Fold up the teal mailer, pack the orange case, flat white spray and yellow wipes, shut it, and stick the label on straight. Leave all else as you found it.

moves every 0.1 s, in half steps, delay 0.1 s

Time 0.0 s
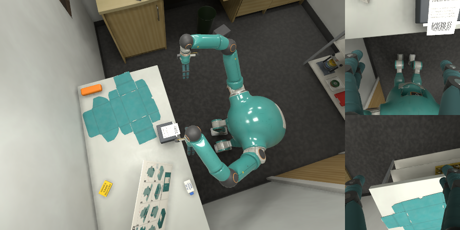C573 R518735404500600500515500401126t500425646i512574647m488574647e583709422 L523741286500600500485500599126t500575645i512426647m488426647e568717237

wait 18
R500498500t500501500i500499500m500499500 L500498500t500499500i500501500m500501500
R500488500t500509500i500491500m500491500e494502498 L500488500t500495500i500505500m500505500
R500480500t500512500i500488500m500488500e489504496 L500480500e511482510
R500486500t500511500i500489500m500489500e490504499 L500484500t500495500i500505500m500505500
Rt500508499i500490499m500490499e496502499 Lt500496500i500504500m500504500
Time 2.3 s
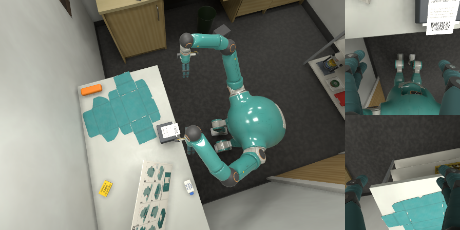C573 R518732404500600500516500401112t500435646i512564647m488564647e582709422 L523738286500600500485500599122t500570646i512431647m488431647e570715239

Rt500507500i500489500m500489500 Lt500496500i500505500m500505500
Rt500506500i500489500m500489500 Li500503500m500503500
Rt500506500i500488500m500488500 Lt500498501i500502501m500502501
R500498500t500507500i500489497m500489497 L502498501t500501500i500500499m500500499
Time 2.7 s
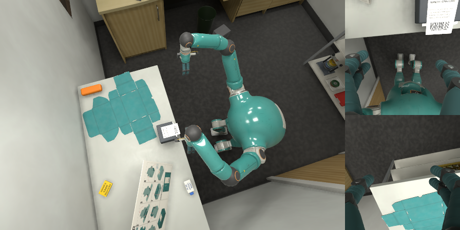C573 R518732404500600500516500401091t500443646i512551647m488551647e582709422 L523738286500600500485500599113t500566646i512436647m488436647e570715239

R502492501t500508499i500489492m500489492e502492501 L502492501t500495501i500505501m500505501e503490499
R502482501t500508500i500489489m500489489e502482501 L502482501t500484503i500513502m500513502e504480501
R502472501t500509497i500495493m500495493e502474501 L502472501t500500499i500499500m500499500e506472502
R502464501t500509494i500497495m500497495e503466499 L500466500e507464504
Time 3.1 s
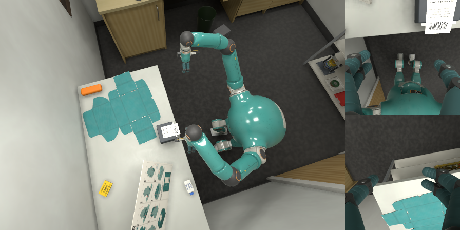C573 R519729404500600500515500401067t500452645i512536638m488536638e582706421 L524735286500600500485500599098t500558648i512443648m488443648e571711240

R500456500499500502500t500509491e501462496 L500456500499500502500e508456507
R500450500e500460494 L502448501e509454511
R504446501499500502500t500504494i500500499m500500499e503458492 L500448500t500501500e506456513
R510444501499500504500t500503500i500498499m500498499e509456497 L500452500e507456511
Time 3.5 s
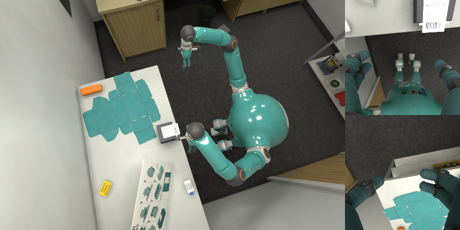C573 R519718404499600500515500401055t500462637i512535635m488535635e582697420 L524724286499600500485500599111t500565645i512436647m488436647e572701242

R512450502501500504500t500506501i500494498m500494498e514458503 L500460500e506460506
R514448503501500504500t500511499i500491497m500491497e516458503 L500460500e506460506
R514444503498500506500t500499497i500502500m500502500e516456501 L500458500e506458506
R515446501498500506500e518456504 L500460500e507460504
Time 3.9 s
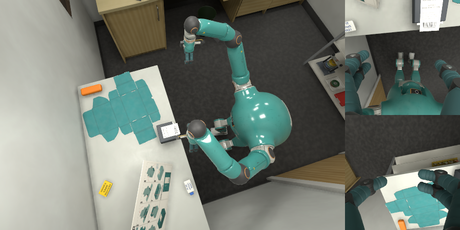C573 R521708405497600500515501401044t500468636i512530633m488530633e585690420 L524716286499600500485500599112t500565646i512436647m488436647e573694243

R516442501500500506500i500506502m500506502e518456502 L502458501e506460506
R516442503500500506500e518456502 L502460501e506460506
R516444503498500506500e520456505 L500462500e505462504
R520438503498500506500e523454506 L500458500e507460504
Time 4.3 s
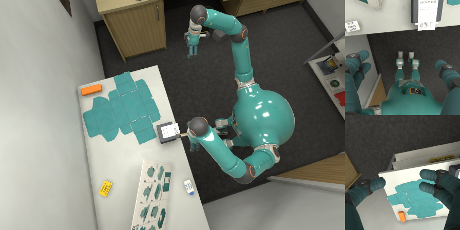C573 R525695405492600499515501401053t500464633i512534635m488534635e589680421 L524707286499600500485500599112t500565646i512436647m488436647e575685245

R524432504499500508500e526450505 L502454501499500502500e508456507
R528426505499500510500e531448502 L502454501e510456508
R530426504499500510500e531450502 L502456501e508456509
R530430504499500508500e532452506 L500460500e506460506
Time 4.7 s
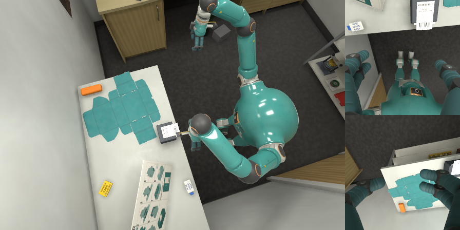C573 R531678406485599498515500401053t500464633i512535635m488535635e596666422 L524696286499600500485500599112t500565646i512436647m488436647e577673247

R534426505499500510500e535448508 L500460500e508460507
R540418507498500512500e544446506 L502458501e509456510
R550412508497500514500e549444506 L502456501e511456512
R554414508497500514500e552448509 L500460500e511460512
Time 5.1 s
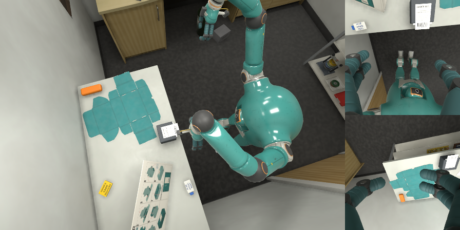C573 R539661408477597497515500401053t500464633i512535635m488535635e606655423 L525686286499600500485500599112t500565646i512436647m488436647e579663249

R558412509497500516500e558448511 L500464500e511462516
R558420509497500514500e561452514 L498470499e513464519
R552434507498500512500e560454516 L496478499e516466520
R536460506499500508500e542472512 L494492498501500498500e511480518
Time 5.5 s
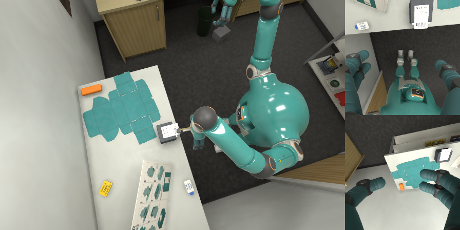C573 R551642409466594495515500401053t500464633i512535635m488535635e619644426 L525679286499600500485500599112t500565646i512436647m488436647e582655253

R516482503501500504500e520490505 L490506499
L490512499
L498496499500500500500
hold
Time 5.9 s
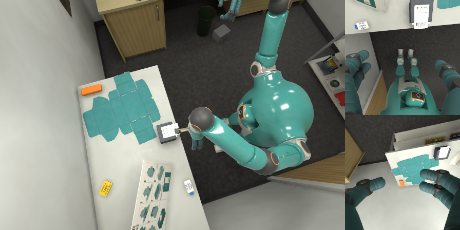C573 R554639410464593495515500401053t500464633i512535635m488535635e621643427 L523680286501600500485500599112t500565646i512436647m488436647e582656255

hold
hold
hold
hold
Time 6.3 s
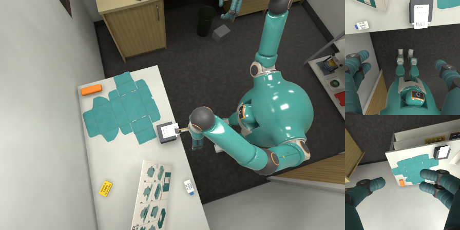C573 R555639410463593495515501401053t500464633i512535635m488535635e621642427 L523679286500600500485500599112t500565646i512436647m488436647e582655255

hold
hold
hold
L500498500
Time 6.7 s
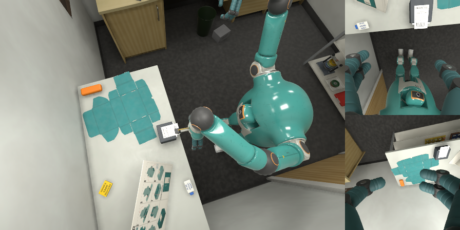C573 R555639410463593495515501401053t500464633i512535635m488535635e621642427 L523679286500600500485500599112t500565646i512436647m488436647e582655255

B500499500
B502497501
B503494503
B504491505
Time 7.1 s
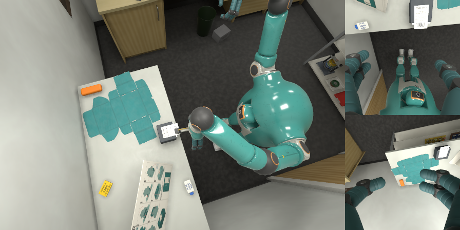C573 R554638410463593495516501401053t500464633i512535635m488535635e620642428 L523679286500600500484500599112t500565646i512436647m488436647e581655256

B505489506
B507486506
B508484507
B509481509
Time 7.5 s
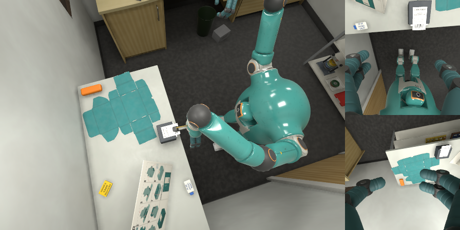C573 R550638413463593494517501401053t500464633i512535635m488535635e616642431 L521679288500600500483500599112t500565646i512436647m488436647e580655259

B510479510
B511477511
B512475512
B514472513
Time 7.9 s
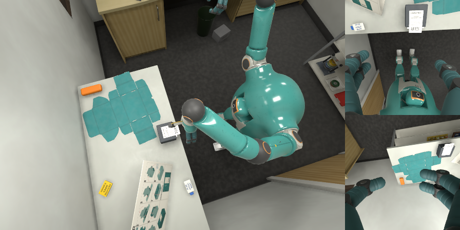C573 R541638419464593493520501402053t500464633i512535635m488535635e607642439 L516679293500600500480500598112t500565646i512436647m488436647e576655265

B514471513
B515469514
B516468515
B517466516
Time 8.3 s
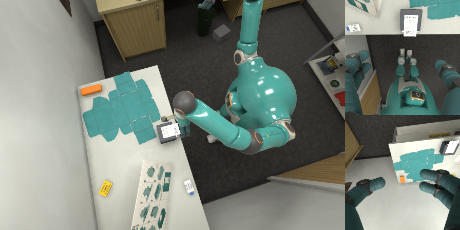C573 R529638426464593492524501403053t500464633i512535635m488535635e594642449 L509679299500600500476500597112t500565646i512436647m488436647e570655274

B517465517
B518464517
B518463517
B519462518
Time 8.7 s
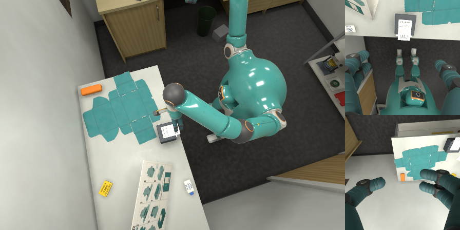C573 R513638435464593490530501404053t500464633i512535635m488535635e574642463 L500679307500600500470500596112t500565646i512436647m488436647e561655287

B519462519
B519461519
B519461518
B519461518
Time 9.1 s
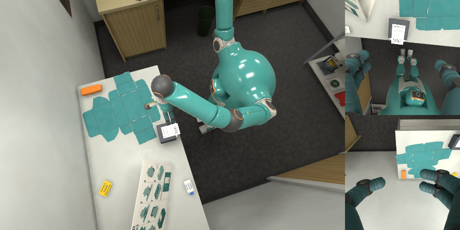C573 R495638442465593488535501406053t500464633i512535635m488535635e555642474 L490679314500600500465500594112t500565646i512436647m488436647e553655298

B519461518
B519461518
B519462518
B519463518
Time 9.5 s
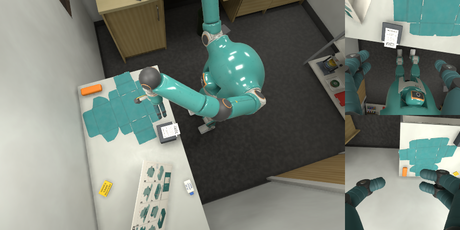C573 R480638449466593486540501408053t500464633i512535635m488535635e540642482 L481679321500600500460500592112t500565646i512436647m488436647e545655306

B518463518
B517464517
B517466516
B516467515
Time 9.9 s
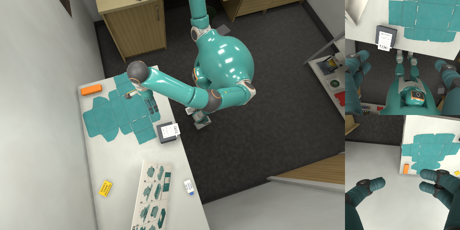C573 R461638455467593484545501411053t500464633i512535635m488535635e517642492 L470679327500600500455500589112t500565646i512436647m488436647e534655317

B515469515
B515471514
B514472513
B512474512
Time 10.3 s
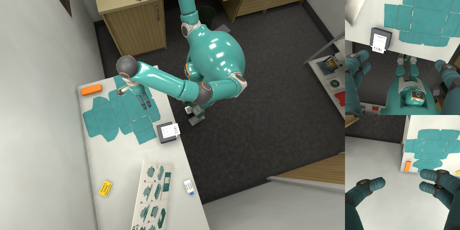C573 R447638459467593482549501413053t500464633i512535635m488535635e501642499 L461679332500600500451500587112t500565646i512436647m488436647e526655324

B511476511
B511478510
B510480509
B508483508
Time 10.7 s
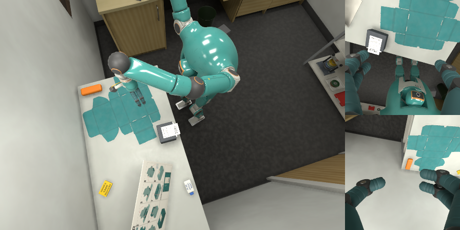C573 R436638462468593481552500414053t500464633i512535635m488535635e490642503 L454679335500600500448500586112t500565646i512436647m488436647e520655329

B507486507
B506488506
B504490505
B503493503
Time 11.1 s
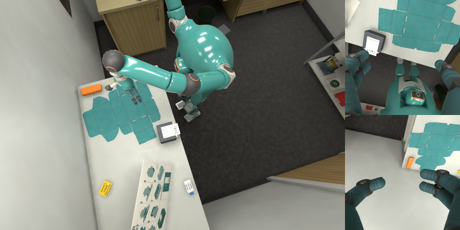C573 R429638463468593480554500416053t500464633i512535635m488535635e483642505 L450679336500600500446500584112t500565646i512436647m488436647e516655332

B502496502
hold
hold
hold
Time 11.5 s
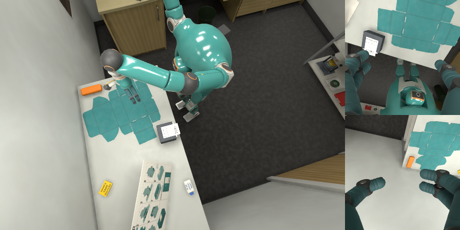C573 R428638463469593480554500416053t500464633i512535635m488535635e482642505 L449679337500600500446500584112t500565646i512436647m488436647e516655333

hold
hold
hold
L500500500
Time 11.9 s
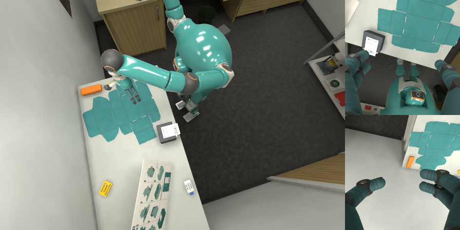C573 R428638463468593480554501416053t500464633i512535635m488535635e482642505 L449679337500600500446500584112t500565646i512436647m488436647e516655333

hold
hold
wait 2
R499504497498496499500
R497508495496492499500
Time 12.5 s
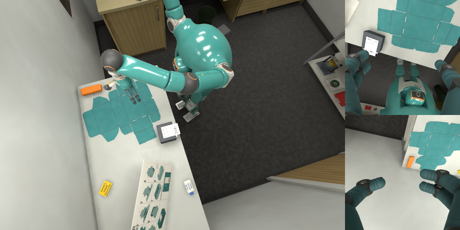C573 R428638463469593480554500416053t500464633i512535635m488535635e482642505 L449679337500600500446500584112t500565646i512436647m488436647e516655333

R496510494495486496500
R492514491493482496500e495506509
R491518489491480497500e496508513
R494520485487476496500e490514516
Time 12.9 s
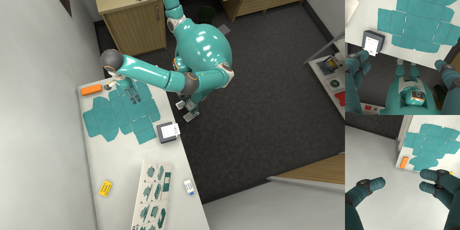C573 R427642461474592471565494424053t500464633i512535635m488535635e480644508 L449679337500600500446500584112t500565646i512436647m488436647e516655333

R493522483483472494500e485516518
R492522480481468494500e485518520
R492522478477464494500e483520524
R493524477472462495500e479526525
